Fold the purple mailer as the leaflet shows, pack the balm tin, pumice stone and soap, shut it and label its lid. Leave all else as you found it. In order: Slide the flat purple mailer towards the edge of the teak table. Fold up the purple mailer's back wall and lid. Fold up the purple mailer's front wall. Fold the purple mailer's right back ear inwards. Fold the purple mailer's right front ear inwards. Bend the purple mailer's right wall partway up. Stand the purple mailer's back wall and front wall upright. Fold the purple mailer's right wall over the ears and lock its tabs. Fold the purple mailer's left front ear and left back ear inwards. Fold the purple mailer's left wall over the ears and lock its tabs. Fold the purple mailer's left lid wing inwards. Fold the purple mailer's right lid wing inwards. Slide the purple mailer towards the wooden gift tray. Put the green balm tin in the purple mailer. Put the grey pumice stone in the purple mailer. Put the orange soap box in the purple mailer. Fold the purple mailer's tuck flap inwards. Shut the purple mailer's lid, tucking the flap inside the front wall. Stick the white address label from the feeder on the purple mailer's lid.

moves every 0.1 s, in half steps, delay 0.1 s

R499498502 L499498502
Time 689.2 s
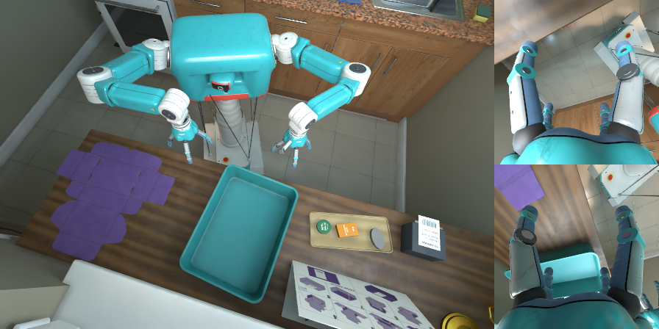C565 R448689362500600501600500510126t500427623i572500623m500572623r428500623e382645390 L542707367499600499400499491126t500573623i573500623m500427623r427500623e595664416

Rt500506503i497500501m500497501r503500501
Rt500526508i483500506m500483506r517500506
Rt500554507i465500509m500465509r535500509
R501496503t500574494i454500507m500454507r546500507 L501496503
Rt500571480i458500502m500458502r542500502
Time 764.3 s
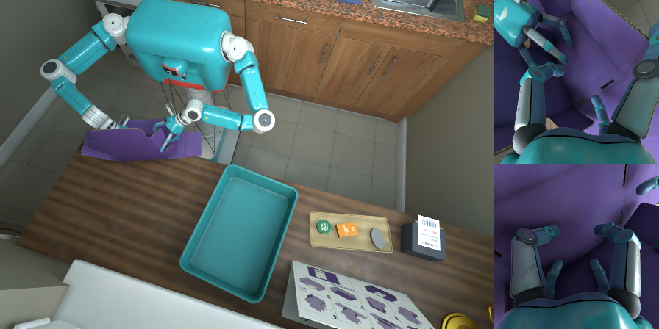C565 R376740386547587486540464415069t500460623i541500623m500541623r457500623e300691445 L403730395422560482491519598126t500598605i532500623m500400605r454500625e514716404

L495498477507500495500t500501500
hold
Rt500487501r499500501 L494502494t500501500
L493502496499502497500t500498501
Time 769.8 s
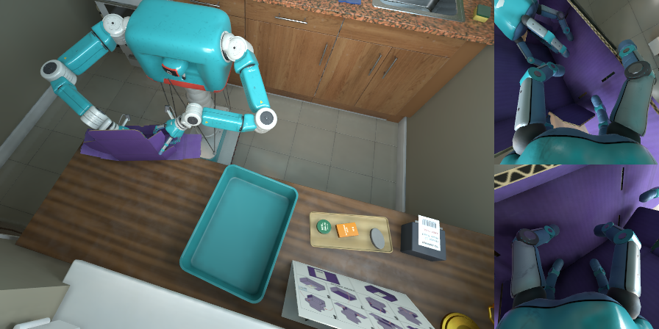C565 R376740386548587487539466414070t500458624i541500623m500541623r458500623e300691445 L405729391423563490499515599126t500575620i532500623m500413616r454500625e517709402

R501502503r498500500 L498500474500520500500
R500496500t500492500 L499500472500520500500
R500492500 L498500471500518500500m500503502e491482491
R500488500t500496499r501500499 L498498471500518500500t500497501m500501501
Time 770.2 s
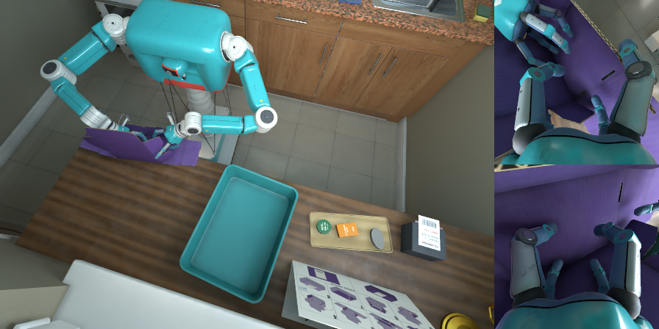C565 R376740386548587488539466414074t500454624i541500623m500541623r457500624e300691445 L405729386423563499511515598126t500576620i532500623m500415617r454500625e516707401

R499484497t500501499 L497496473500516500500t500494502m500501501
R499484497t500507499 L497498480500512500500t500492502
R499486497t500508500r501500500 L497496485500510500500t500494501
L498496492
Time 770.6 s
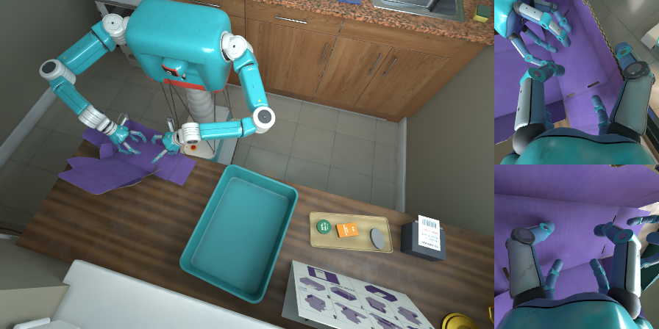C565 R376737385548587488539466414074t500454623i541500623m500541623r458500623e300689444 L404729380423563509523514596126t500569622i532500623m500417619r454500625e513705399

Rt500503500
hold
R501496503
R502490501502500501500 L500496500
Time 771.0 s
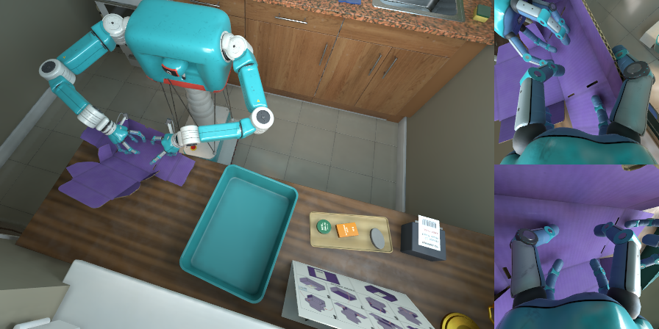C565 R375737385548587488539466414070t500458623i541500623m500541623r458500623e300689444 L403729379423563510524514596126t500567622i532500623m500417619r454500625e512705398

R502484496 L502496496497500501500
R502486496502500501500
hold
hold
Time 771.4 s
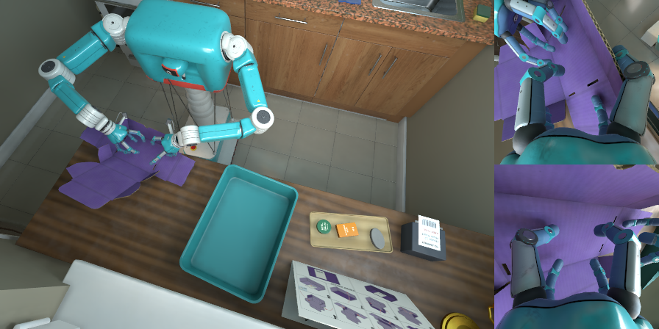C565 R376735384548587489539467414070t500458623i541500623m500541623r459500623e301688443 L404729379423563509524515596126t500567622i532500623m500417619r454500625e512704399

R501498503
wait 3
R500498504 L501498503
hold
R501496503 L501496503
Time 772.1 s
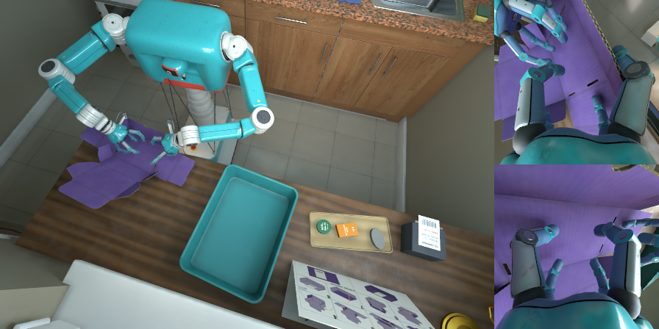C565 R376735385548587489539468414070t500458623i541500623m500541623r459500623e301688444 L404729379423563509524515596126t500567622i532500623m500417619r454500625e512704399

L501496503
hold
Lr483500499
hold
Lr482500498
Lr481500495
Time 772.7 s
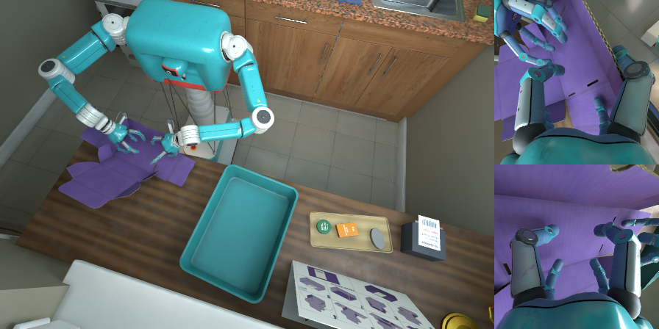C565 R376735385548587489539468414070t500458623i541500623m500541623r459500623e301688444 L404729379423563509524515596126t500567622i532500623m500417619r444500625e513704399

Lr479500493
Lr479500492
Lr481500491
hold
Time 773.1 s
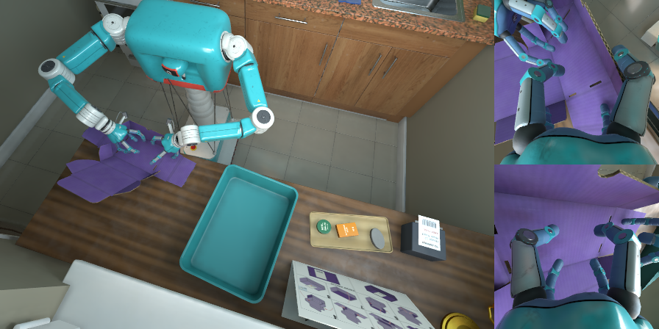C565 R376735385548587489539468414070t500458623i541500623m500541623r459500623e301688444 L404729379423563509524515596126t500567622i532500623m500417619r425500620e513704399

Lr493500497
Lr500500502
Lr507500505
Lt500497500r507500505
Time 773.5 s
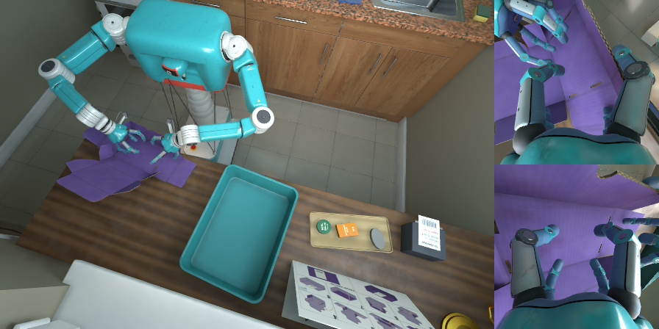C565 R376735385548587489539468414070t500458623i541500623m500541623r459500623e301688444 L404728379423563509524516596126t500567622i532500623m500417619r421500618e512704398

Lt500493500r508500505
R501494503501500503500t500496500i505500500m500504500r496500500 Lt500491500r504500503
R502478505503506511500t500487500i513500500m500513500r487500500 L499500502t500490500r497500500
R501462510505514521500t500483500i518500500m500518500r482500500 L499500502r487500494
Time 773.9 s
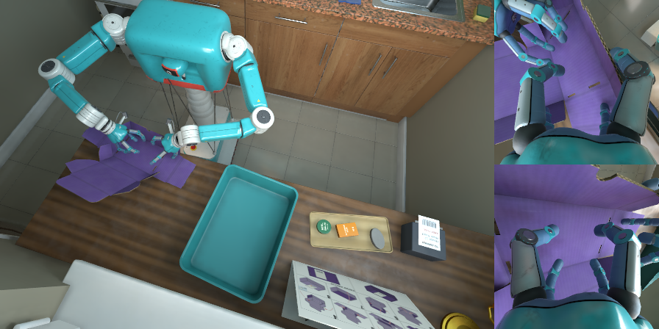C565 R376734385547588489539468414071t500458623i542500623m500542623r458500623e301688443 L404729379423564509524515596126t500562622i532500623m500417619r428500624e512704399

R501454514506518526500t500486500 L501502503r484500491
R504456518508518527500 L502504501r492500495
R508466527510514528500 Lr492500495
R512476536511510529500
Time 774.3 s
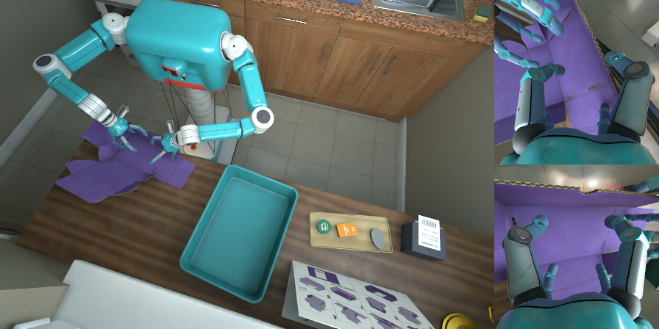C565 R376726388527596489533480408105t500441623i559500623m500559623r441500623e305676439 L403729379423563509524516596126t500557622i532500623m500417619r427500624e512704399

R515488547511506529500
R517500553512502525500
R515516547510500519500
R512528536507498516500
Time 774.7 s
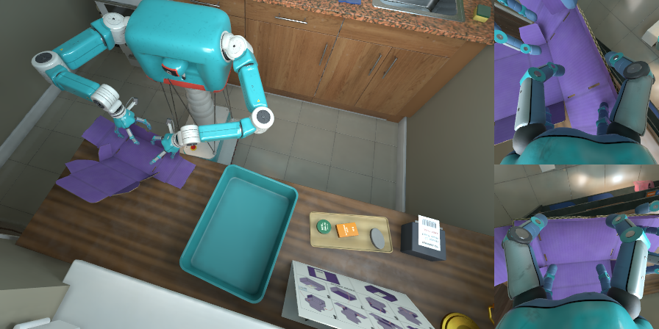C565 R378724397509599496532493406106t500440623i559500623m500560623r440500623e310672435 L404729379423563509524516596126t500557622i532500623m500417619r428500625e512704399

R507538520504498509500
R500544504e507516495
R494536490
R490520476
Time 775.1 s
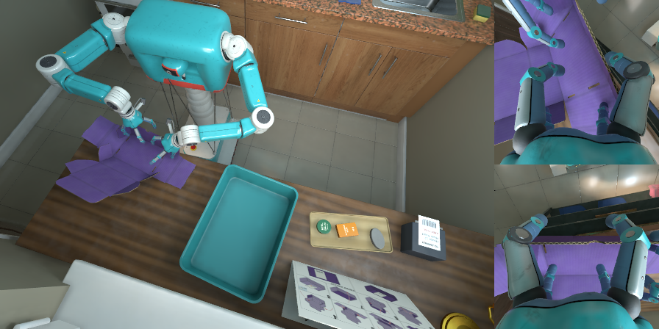C565 R379732402502600500533499406106t500440623i559500623m500560623r440500623e313674433 L404729379423563509524516596126t500557622i532500623m500417619r428500625e512704399

R487510470
R486506472
R492514482
R497524494 Lr492500496
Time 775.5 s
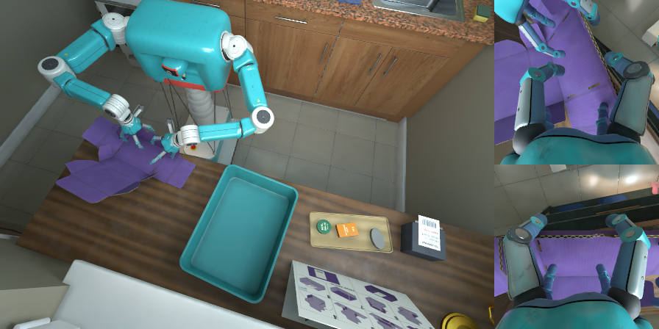C565 R377736396502600500533499406107t500440623i559500623m500560623r440500623e313676433 L404729379423563509524516596125t500556622i532500623m500417619r428500625e512704399

R501530503
R503528506
R504526509i499500501 Lr492500495
R502526508
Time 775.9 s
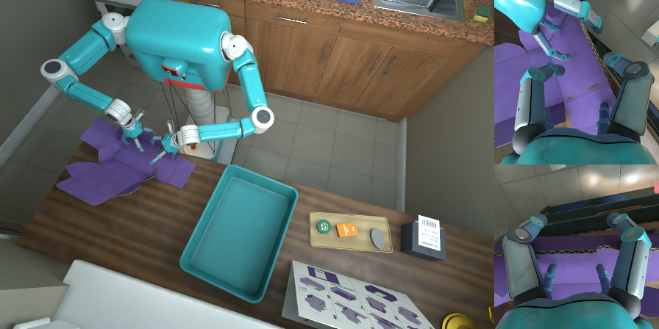C565 R377742396502600500534499406107t500440623i561500623m500560623r440500623e313680433 L404729379423563509524516596125t500555622i532500623m500417619r427500624e512704399

R500518504i498500501
hold
hold
Rt500501500i499500500r501500501
